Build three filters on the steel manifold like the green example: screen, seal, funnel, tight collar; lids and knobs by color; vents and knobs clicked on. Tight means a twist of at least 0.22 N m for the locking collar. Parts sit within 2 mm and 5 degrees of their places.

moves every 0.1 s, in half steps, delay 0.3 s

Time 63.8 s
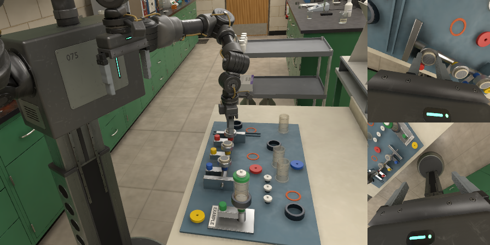C527 R461564428500600500438500421110e426485375 L535661531500600500503500400034e532560583

hold
L500500500500500500512
L500502500
hold
L500500500
L500486500
L504472504500496500500
L520468522500480500500
L539474541500462500500
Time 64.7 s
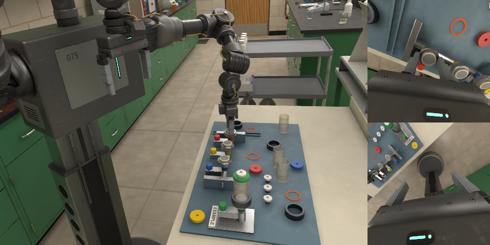C527 R461564428500600500438500421110e426485375 L535660531500600500503500400046e532560583

L553494555500448500500
L559514561500442500500
L563528563500440500500
L563530563500440500500
L563530561500440498500
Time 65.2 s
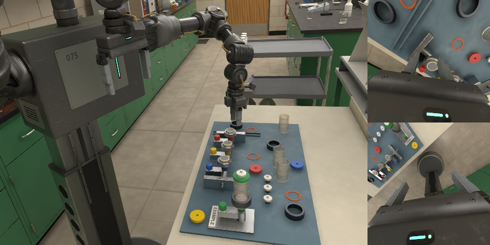C527 R461564428500600500438500421110e426485375 L543656540500600500532500405046e527557589

L561532561502440498500
L559536559502442498500
L555538553500448500500
L545540545500458500500
L533540533500470498500
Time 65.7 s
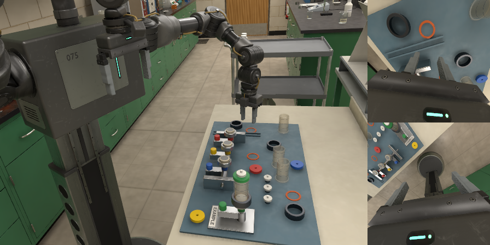C527 R461564428500600500438500421110e426485375 L559664556500600500576500435046e525558591

L516532518500482498500
L506522508
L502512502
hold
hold
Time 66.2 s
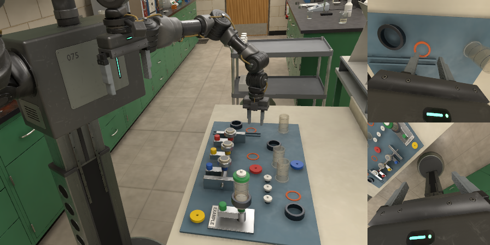C527 R462564428500600500438500421110e426485375 L568673565500600500592500460046e529561587

hold
L500510500500500500475
L498522500
L498534498e514510482
L500536498e514508480
L502526500
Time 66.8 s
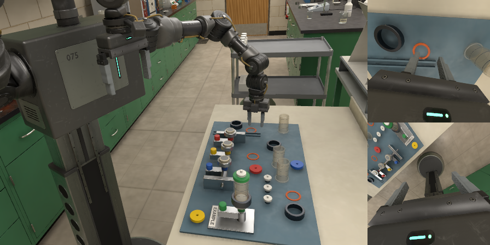C527 R461564428500600500438500421110e426485375 L569676565500600500592500460046e530562586

L498518502
hold
hold
hold
hold
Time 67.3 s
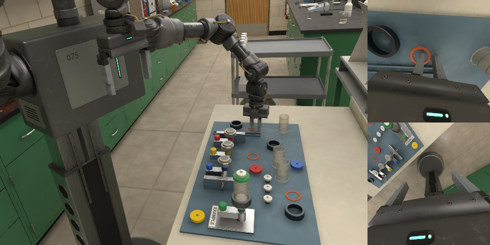C527 R461564428500600500438500421110e426485375 L568683565500600500592500460021e532565582

L500500498500500500479
hold
hold
hold
hold
hold
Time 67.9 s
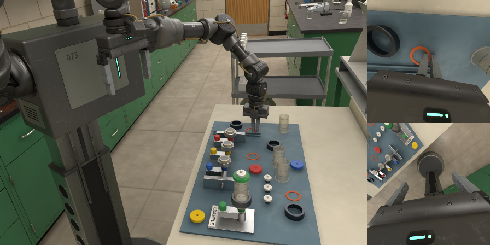C527 R461564428500600500438500421110e426485375 L568683565500600500592500460008e533565582

hold
L500498500
L500488500
L500474498
L490452488
L477438474
L461436457
L451446441
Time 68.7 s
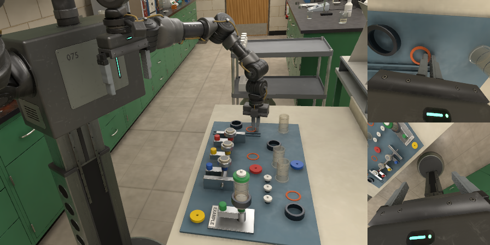C527 R462564428500600500438500421110e426485375 L568680565500600500592500460007e532564583

L445450433
L445452431
L445452431
L445454433
L445456433
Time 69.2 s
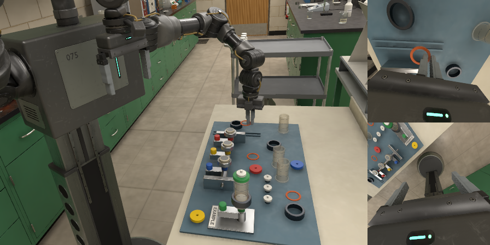C527 R461564428500600500438500421110e426485375 L559665553500600500592499460007e526558589

L447462435
L453478443
L463494455500498502500
L477508472
L490514486
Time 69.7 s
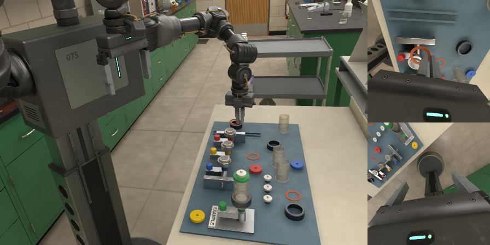C527 R461564428500600500438500421110e426485375 L544654536501600500592499460007e528557587

L496510496500500500500
hold
hold
hold
hold
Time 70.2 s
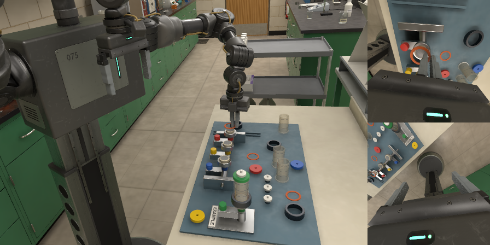C527 R461564428500600500438500421110e426485375 L539655529500600500592500461007e532559583

L500512500
L498522502e506500494
L498522500
L502512498
L500504500
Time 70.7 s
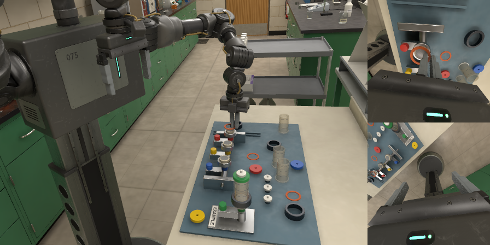C527 R461564428500600500438500421110e426485375 L539656529500600500592500461007e532559583

hold
hold
hold
L500500500500500500514
hold
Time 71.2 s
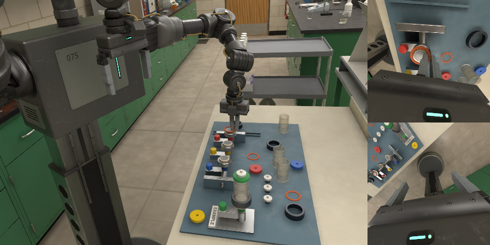C527 R461564428500600500438500421110e426485375 L539659529500600500592500461007e533559582

hold
hold
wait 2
L502486498
L508474494500496500500
L528478479500480500500
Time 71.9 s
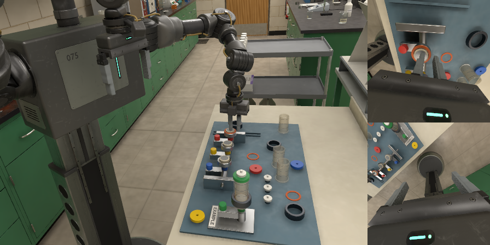C527 R461564428500600500438500421110e426485375 L539659529500600500592500461021e533559582

L547492463500464500500
L563514453500456500500
L567534451500454500500
L561552455500456500500
L551562461500462500500
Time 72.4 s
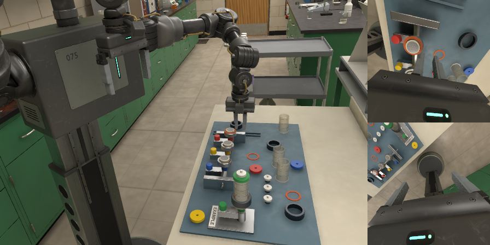C527 R461564428500600500438500421110e426485375 L546655524500600500597500477021e536558578

L535562473500474500500
L522556484500484498500e515524460
L510542494500492498500
L504528498
hold
